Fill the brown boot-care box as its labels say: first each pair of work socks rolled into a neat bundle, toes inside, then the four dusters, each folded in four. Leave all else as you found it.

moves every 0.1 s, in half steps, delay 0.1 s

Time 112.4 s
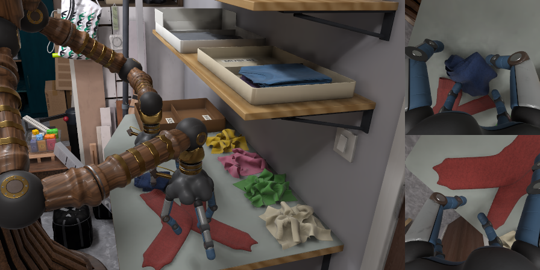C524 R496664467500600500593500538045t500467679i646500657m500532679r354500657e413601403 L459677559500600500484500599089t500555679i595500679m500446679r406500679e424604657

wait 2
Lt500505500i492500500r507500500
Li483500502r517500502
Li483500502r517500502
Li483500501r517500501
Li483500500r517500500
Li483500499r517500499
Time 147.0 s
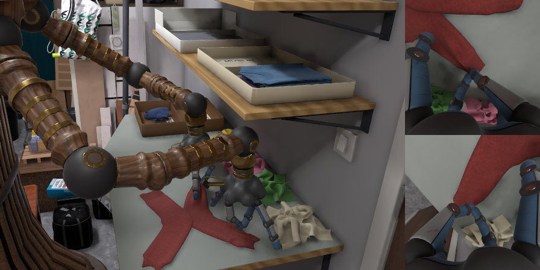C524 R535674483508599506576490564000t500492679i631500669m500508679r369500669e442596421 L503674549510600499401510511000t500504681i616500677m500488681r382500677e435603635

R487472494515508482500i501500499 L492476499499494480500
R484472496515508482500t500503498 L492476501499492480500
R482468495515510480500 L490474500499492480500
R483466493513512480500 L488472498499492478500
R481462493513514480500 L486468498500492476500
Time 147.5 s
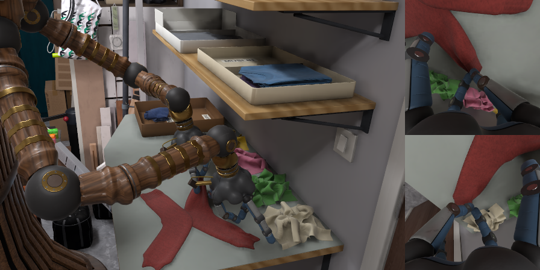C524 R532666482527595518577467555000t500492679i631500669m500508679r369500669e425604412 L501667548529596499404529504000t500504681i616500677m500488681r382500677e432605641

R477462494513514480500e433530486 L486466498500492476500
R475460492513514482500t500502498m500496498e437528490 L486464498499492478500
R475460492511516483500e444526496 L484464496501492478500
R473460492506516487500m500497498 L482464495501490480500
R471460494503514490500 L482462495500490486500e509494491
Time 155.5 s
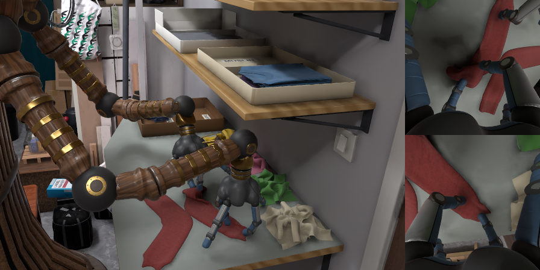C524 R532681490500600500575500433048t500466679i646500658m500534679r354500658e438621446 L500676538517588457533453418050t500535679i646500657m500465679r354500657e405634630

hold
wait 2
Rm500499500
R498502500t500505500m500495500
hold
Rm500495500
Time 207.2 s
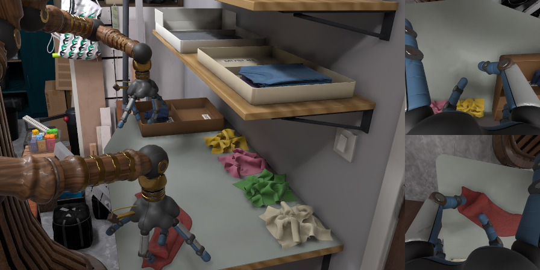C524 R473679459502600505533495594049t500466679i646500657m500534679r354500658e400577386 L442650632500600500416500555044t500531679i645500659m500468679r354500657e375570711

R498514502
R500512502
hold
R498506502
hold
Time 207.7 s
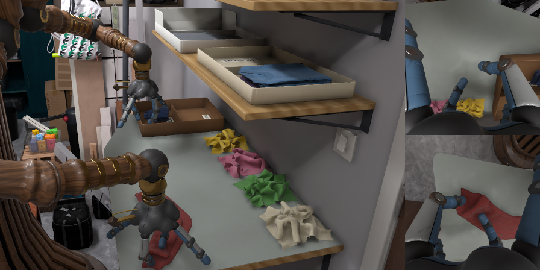C524 R473681459502600504534495594048t500466679i646500657m500533679r354500658e401579387 L442650632500600500416500555044t500531679i645500659m500468679r354500657e375570711

hold
R499506504t500505500m500496500
R499506506
R499506506t500499500m500496500
R501506506t500497500m500496500
R501504506
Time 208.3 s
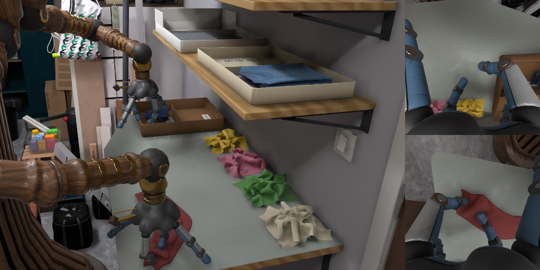C524 R473681460502600504533495594041t500469678i646500657m500529678r354500658e401579387 L442650632500600500416500555044t500531679i645500659m500468679r354500657e375570711

R499504506m500497501
R499504506m500497501
R501504506m500497501
R501506506m500497501
R499506506m500497501
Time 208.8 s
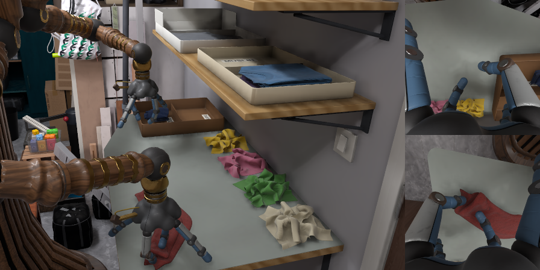C524 R474681462502600504533495594038t500466679i646500657m500523678r354500658e403580388 L442650632500600500416500555044t500531679i645500659m500468679r354500657e375570711

R499504506m500497501
R499504506m500497501
R501506506m500497501
R501506506m500497501
R499506506m500497501
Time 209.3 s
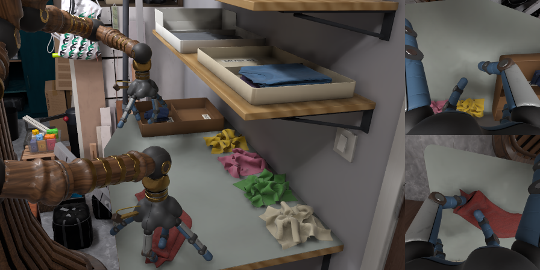C524 R475681463502600504533495594031t500466679i646500657m500516678r354500658e404580388 L442650632500600500416500555044t500531679i645500659m500468679r354500657e375570711

R499506506m500497501
Rm500497501
Rm500497501
Rm500501500
R498506500t500508497i498500503m500491494r503500502
Rt500502500i501500500m500501500r500500499
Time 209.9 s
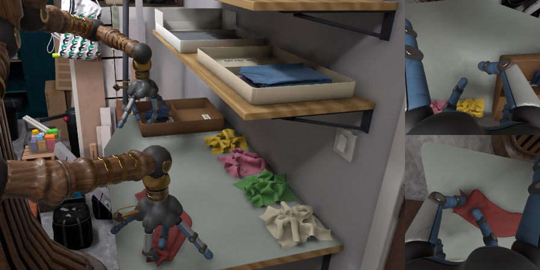C524 R475681464502600505533495594025t500466679i646500657m500511678r354500658e404581389 L442650632500600499416500554044t500531679i645500659m500468679r354500657e375570711

Rt500504501m500503502r499500499
Rt500501502i501500499
Rt500502501
R500502502500500500500t500504501
R499498504491500503500t500504500
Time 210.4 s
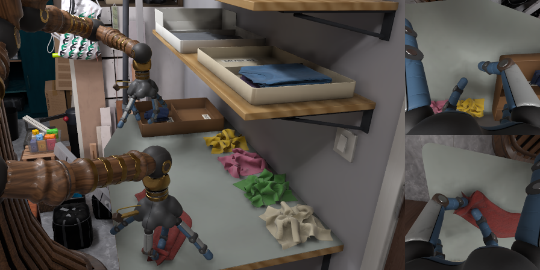C524 R475681464502600504534495594018t500472678i646500658m500509677r353500657e404581389 L442650632500600500416500555044t500531679i645500659m500468679r354500657e375570711

R501492508481500505500t500505500
R502486512476500509500t500506500
R504482513474500508500
R504482515474500508500t500505500
R504484517476500509500t500505500
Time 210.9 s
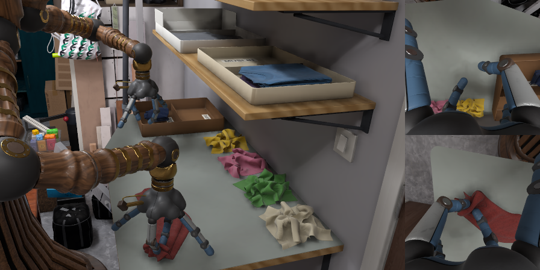C524 R475679466496599488533513593014t500479679i646500657m500513679r354500657e419579394 L443650632500600500416500554044t500531679i645500659m500468679r354500657e375570711

R503486519476500509500t500505500m500501500
R503488519474500508500t500505500
R505492519474500508500t500505500
R505494521476500509500t500505500
R505496521476500509500t500505500
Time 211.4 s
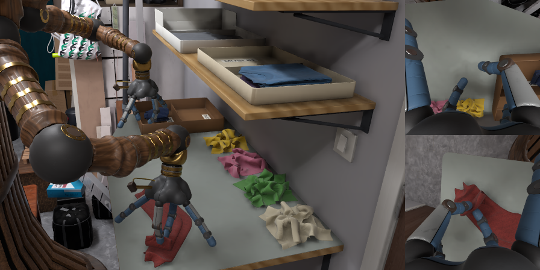C524 R477675470488593465531537588008t500486679i646500657m500514679r354500657e438577406 L442650632500600500416500555044t500531679i645500659m500468679r354500657e375570711

R505498519474498508500t500506500e574488570
R504502517474498508500t500506500e581470577
R504504515476500509500t500506500e575468578
R504506513476500509500t500509499m500494497r501500501e565476579
R502508510476500509500t500515490i495500505m500477487r506500505e553494579
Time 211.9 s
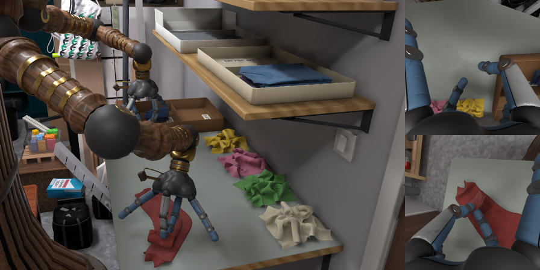C524 R478675474481581445527559576002t500494680i646500657m500515680r354500657e458573425 L443650632500600500416500555044t500531679i645500659m500468679r354500657e375570711

R501512508476500509500t500525481i493500506m500463474r507500506e547500580
R499514506478500509500t500529475i492500506m500456466r508500506e541494575
R499506504487500504500i490500508m500458467r508500506e525496548
Rt500530477i493500505m500459468r508500506
Ri496500503r508500505
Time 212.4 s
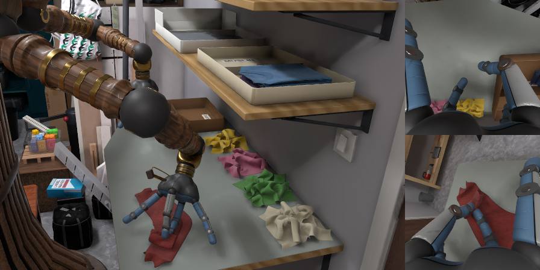C524 R479678476475567430522574563000t500494680i634500667m500513679r362500664e469571443 L443650632500600500416500555044t500531679i645500659m500468679r354500657e375570711

R499500496r508500505
Rr508500505
Rr508500505
R500500498i499500500r508500505
R500502498r509500504
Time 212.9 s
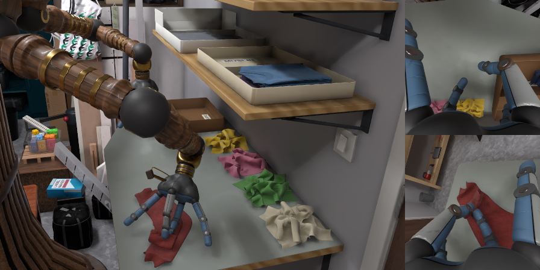C524 R479678476475567430522574563000t500494680i630500671m500513679r374500672e469571443 L442650632500600499416500554044t500531679i645500659m500468679r354500657e375570711

Rr507500504
Ri496500502r506500502
Ri494500504
Ri493500504
hold
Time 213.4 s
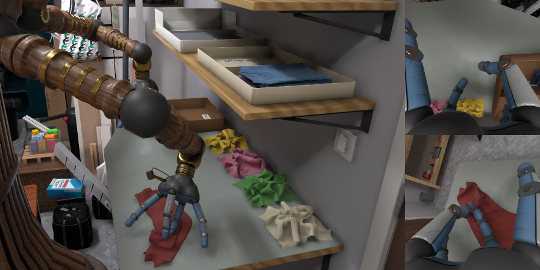C524 R479678475475567430522574563000t500494680i625500673m500513679r385500677e469571443 L442650632500600499416500555044t500531679i645500659m500468679r354500657e375570711

Rt500527480i500500499m500464472r496500499
R498498498t500508491i511500493m500482486r485500493
R498496498t500488498i520500486m500505498r476500486
Rt500481501i520500486m500514501
R498496500t500479501i515500489m500518503r484500489
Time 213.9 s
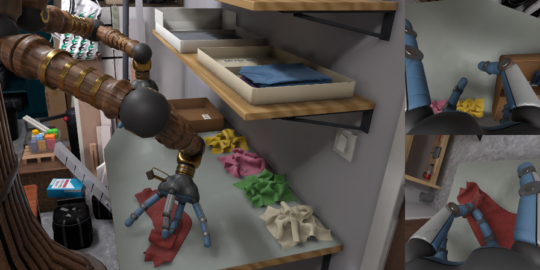C524 R479678475475567430522574563001t500491678i630500669m500511676r372500671e469571443 L442650632500600499416500555044t500531679i645500659m500468679r354500657e375570711

R498496500t500487501i508500493r489500492
Rt500496500i504500497m500512503
R498498500t500501500m500512503
Rm500512504
R500498500m500512504
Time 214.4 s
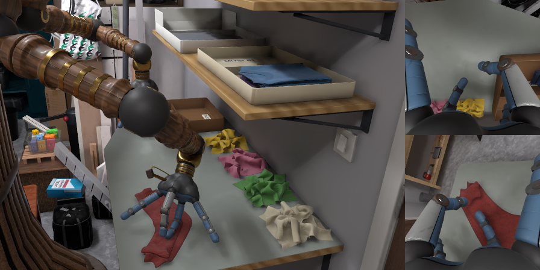C524 R479677475475567430522574563031t500472679i646500657m500523677r355500658e469570442 L442650632500600499416500555044t500531679i645500659m500468679r354500657e375570711

R501494506
R504486517m499511504
R505482519502500498500
R502482512507500497500
R496482499515500496500m500498500
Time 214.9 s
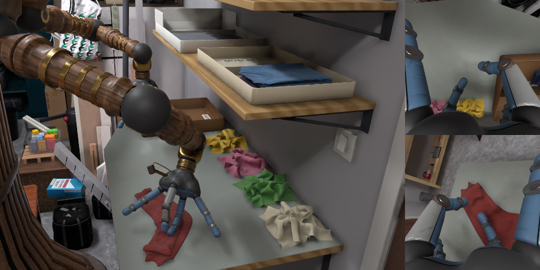C524 R480674478476568431523573564041t500473679i646500658m500533681r354500658e470569443 L443650632500600499416500554044t500531679i645500659m500468679r354500657e375570711

R494480487521500493500m500493499
R491482476528500490500m500493498e465468424
R488484470530502490500m500495498e453468412
R487488466532502491500m500497499e441476408
R489492466532500489500e431480407
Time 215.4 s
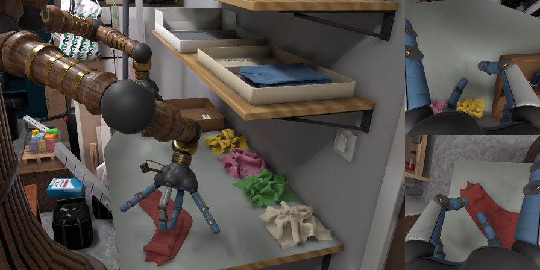C524 R479670475481582446527557578036t500473679i646500658m500528679r354500658e462562426 L442650632500600499416500555044t500531679i645500659m500468679r354500657e374570711

R487494468532500489500e424484412
R487496468532500491500
R486502470530500490500
R488504470528502490500
R488504472528502490500
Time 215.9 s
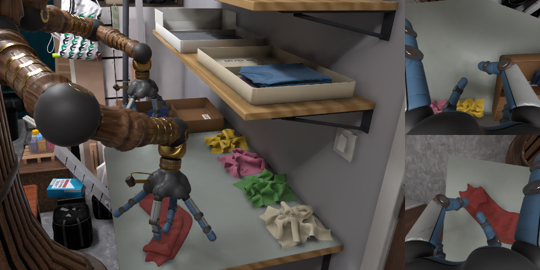C524 R476669467491596473531528591034t500473679i646500658m500527679r354500658e440558401 L442650632500600499416500554044t500531679i645500659m500468679r354500657e374570711

R488506474526500490500
R488508474524500491500
R490510474521500493500
R493508481515500494500
hold
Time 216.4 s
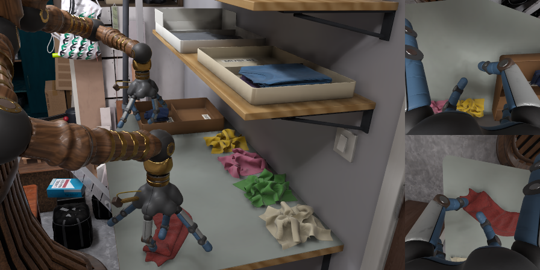C524 R474672460499600497533504594034t500473679i646500658m500527679r354500658e416559387 L442650632500600499416500554044t500531679i645500659m500468679r354500657e375570711

R498500500502500498500
hold
hold
hold
R496498499
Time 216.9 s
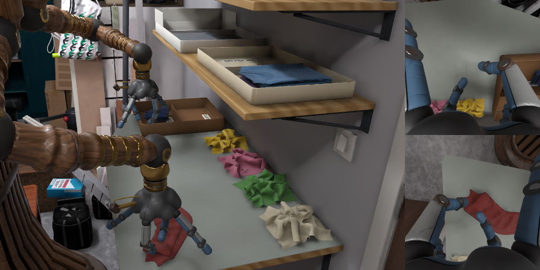C524 R473672459500600500533500594034t500473679i646500658m500527679r354500658e412560386 L443650632500600500416500555044t500531679i645500659m500468679r354500657e375570711

R496496501
R496496501
hold
hold
R497498495509500497500t500498500m500503500
R495500491519500495500t500494500m500506500
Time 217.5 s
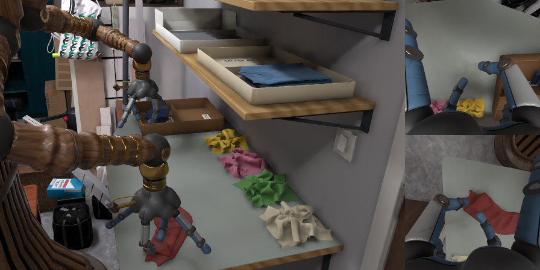C524 R473672459500600500533500594034t500473679i646500658m500527679r354500658e412560386 L442650632500600500416500555044t500531679i645500659m500468679r354500657e375570711

R494500489524500491500
R494500489526500490500
R495500491530502490500
R497502493532500489500
R497504493532500489500e426526493
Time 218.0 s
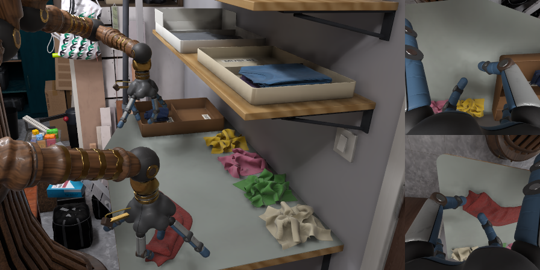C524 R472672457507597522532477592046t500467679i646500658m500532679r354500658e393563381 L442650632500600500416500555044t500531679i645500659m500468679r354500657e375570711

R495504495530500488500
R496506497526500490500e451524501
R498510500519502493500e478510501
R502518502e506500501
R501524506502500498500e518502503
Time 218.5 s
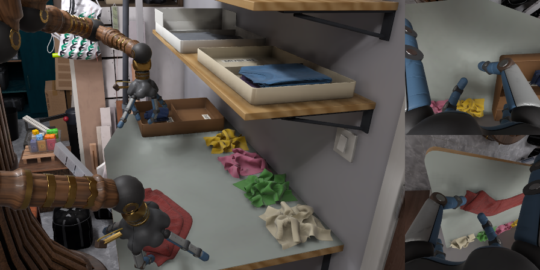C524 R472674457516587546529451582046t500467679i646500658m500533679r354500658e377569380 L442650632500600500416500554044t500531679i645500659m500468679r354500657e375570711

R499518506
hold
hold
R497500504t500502500m500496500
R499500506t500505500m500494500
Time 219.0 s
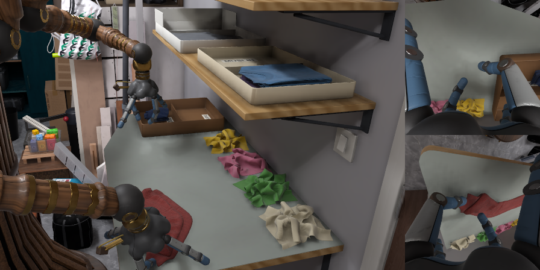C524 R473678458517587547529450582045t500468679i646500658m500533679r354500658e379569380 L443650632500600500416500555044t500531679i645500659m500468679r354500657e375570711

R501502508
R501502508t500505500m500494499
R501500506t500505500m500494499
R501500506t500504500m500494500
R499502508t500505500
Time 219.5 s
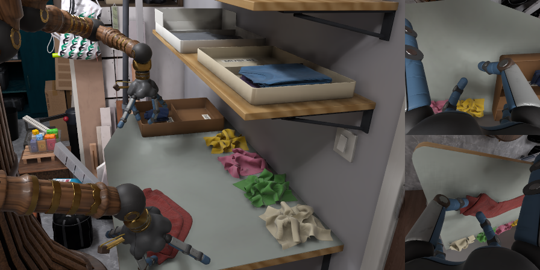C524 R473679460517587547529450582031t500474679i646500658m500525679r354500658e380570381 L443650632500600500416500555044t500531679i645500659m500468679r354500657e375570711

R499502508t500505500m500495500
R501500508t500505500m500494500
R501500508t500505500
R501502508t500505500m500494500
R501502508t500505500m500494500
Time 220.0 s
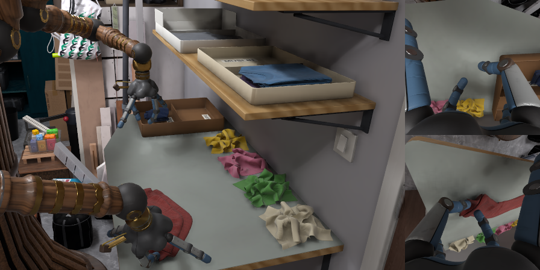C524 R474679461517587547529450582016t500482679i646500658m500518679r354500658e382571381 L442650632500600500416500555044t500531679i645500659m500468679r354500657e375570711

R499502506t500505500m500494500
R499502506t500505500m500494499
R501500506t500505500m500493499
R501500506t500506499m500493500
R499500506t500506499m500491501
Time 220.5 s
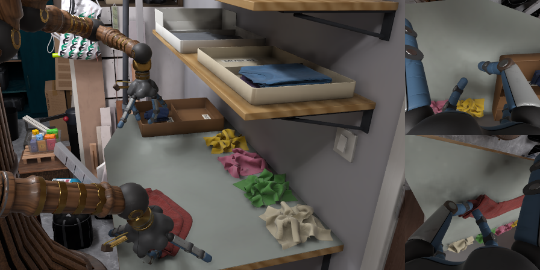C524 R475680463517587547529450582004t500488680i646500658m500512680r354500658e383572381 L442650632500600500416500555044t500531679i645500659m500468679r354500657e375570711

Rt500506497m500490496
Rt500515491i497500503m500476484r504500503
Rt500525483i494500505m500461471r507500506
Rt500532478i491500508m500452461r508500506
Ri492500506r508500506
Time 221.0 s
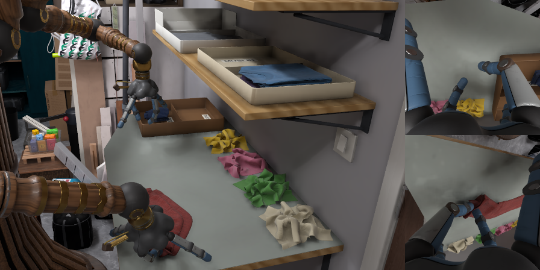C524 R475680464517587547529450582001t500491679i644500660m500512682r357500660e384573381 L443650632500600500416500555044t500531679i645500659m500468679r354500657e375570711

Ri492500506r508500506
Rt500530478i492500506r508500505
R498498502498500502500i492500505r508500505
R499490504487500506500i492500505r508500505
R501482508476500509500r508500505
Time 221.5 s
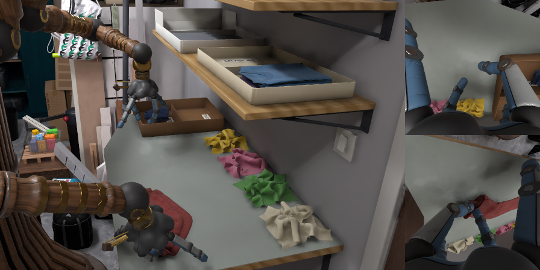C524 R475680464516587546529451582001t500492679i631500669m500512683r370500669e384572381 L442650632500600500416500555044t500531679i645500659m500468679r354500657e375570711

R502478512470500510500i493500504r508500505
R504478515468500509500r509500504e589458511
R504480515468500509500i494500503r507500503e596464521
R504482517470500512500r505500502
R505482521470500512500i497500501
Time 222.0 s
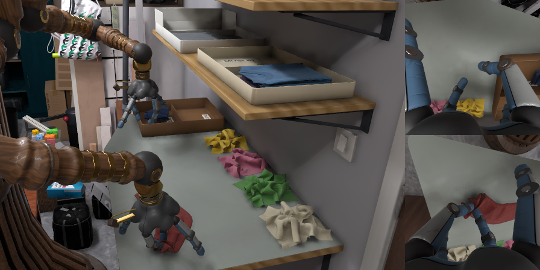C524 R475676466508597522533477592000t500492679i622500675m500512683r382500676e404561383 L443650632500600500416500555044t500531679i645500659m500468679r354500657e375570711

R507484523470498512500i497500501r502500501
R507488523470498512500i497500501
R506490525468500511500i497500501
R506492525468500509500
R506496525470500510500
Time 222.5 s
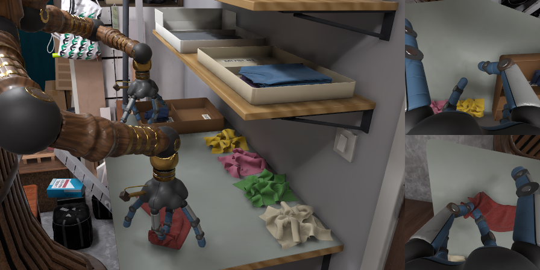C524 R477672471497600493534507594000t500491679i617500677m500511682r384500677e431556395 L443650632500600500416500555044t500531679i645500659m500468679r354500657e375570711

R506500525470500512500
R507502523468500511500
R505504523468500511500
R505506523470500512500e575512592
R505510521470498510500e567516593
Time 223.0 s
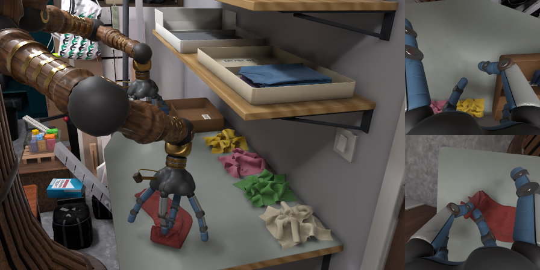C524 R479672477487593465531538587000t500491680i616500677m499511682r384500677e455557416 L443650632500600500416500555044t500531679i645500659m500468679r354500657e375570711

R504514517470498510500e559522594
R502516514470500510500
R502516512468500509500
R502518510468500509500
R501518508472500510500
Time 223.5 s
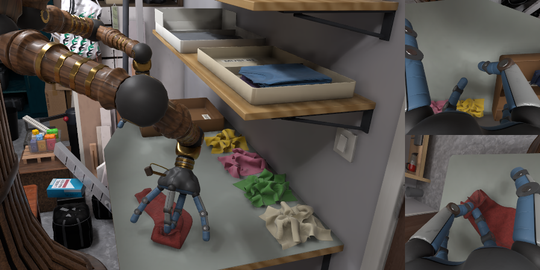C524 R480676480479577440526564572000t500491680i616500677m499510682r384500677e470563440 L442650632500600500416500555044t500531679i645500659m500468679r354500657e375570711

R500510502483500506500
R498502500
hold
hold
hold
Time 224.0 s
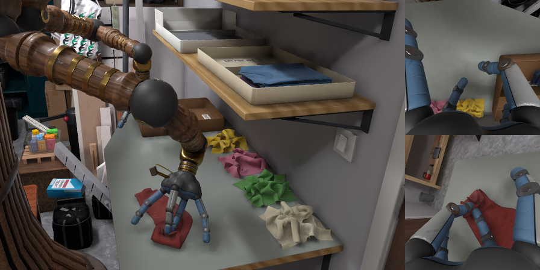C524 R480678481475567430523574563000t500490680i616500677m499510682r384500677e473568451 L442650632500600499416500555044t500531679i645500659m500468679r354500657e375570711

hold
R500500498
R500500498
hold
hold
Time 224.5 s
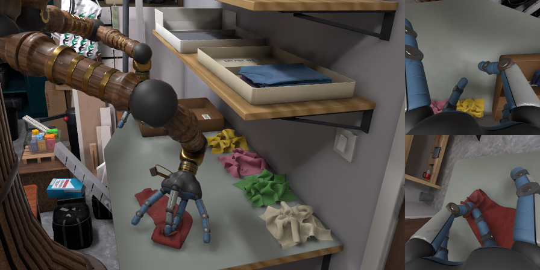C524 R481678481475567430523574563000t500490680i616500677m499510682r384500677e473568451 L442650632500600499416500555044t500531679i645500659m500468679r354500657e375570711

R500498500t500527480i503500499m501458467r497500499
R500496502t500508491i514500493m501482485r486500493
R500496502t500487498i522500487m500513498r478500487
R500496502t500480501i521500487m500522498r479500487
R500496502t500477501i517500487m500526499r482500487
R499496504t500486501i511500491r488500491
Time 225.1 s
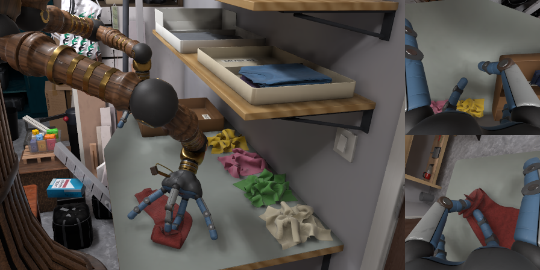C524 R481678482475567430523574563023t500476679i637500665m500518677r363500665e473568451 L442650632500600499416500555044t500531679i645500659m500468679r354500657e375570711

R499498504t500496499i507500494m500520502
R501500506m500520505
R504494515m501520506
R507488523t500501500m501521507
R505486521502500500500m501518506
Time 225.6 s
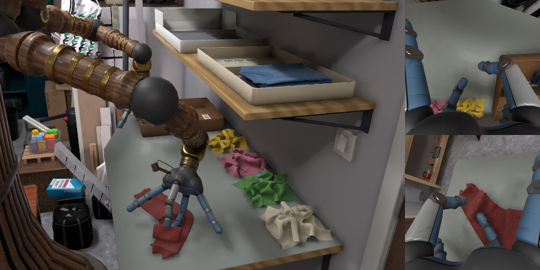C524 R482675484475567430523574563043t500468679i646500657m500530676r355500659e474567452 L442650632500600499416500555044t500531679i645500659m500468679r354500657e375570711

R502486512506500499500m500514505
R498484500515500494500m500509504
R496482489524500491500m500503502e483468439
R492482483528500490500m500495500e475466425
R493482479530500490500m500488498
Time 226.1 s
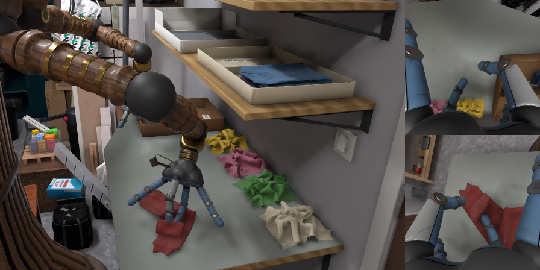C524 R483671486479577440526564573057t500468679i646500657m500545682r355500659e472563445 L442650632500600499416500555044t500531679i645500659m500468679r354500657e374570711

R491484476532500491500m500488497
R490486474532500491500
R488488474532500489500
R490490474534502489500
R490492474536502489500
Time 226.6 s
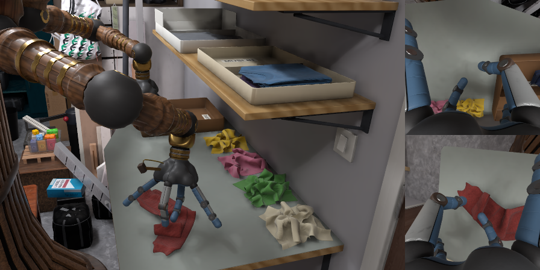C524 R481668480488593466531536588045t500468679i646500657m500532679r355500659e458556419 L442650632500600499416500555044t500531679i645500659m500468679r354500657e374570711

R491496476534500487500e414494414
R491498478534500487500
R491500480534500489500
R491500480534500489500
R491500480534500489500
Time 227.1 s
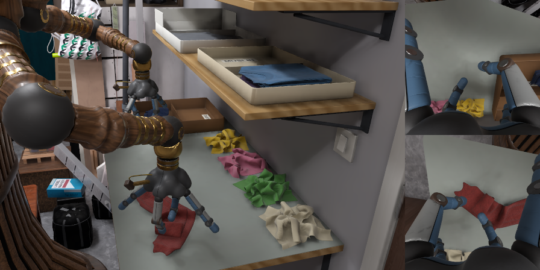C524 R479668475499600498533502594045t500468679i646500657m500532679r355500659e433556396 L442650632500600499416500555044t500531679i645500659m500468679r354500657e375570711

R491502482532500489500
R492504485530502488500
R494504485528502490500
R494504487527500492500
R494504487526500492500
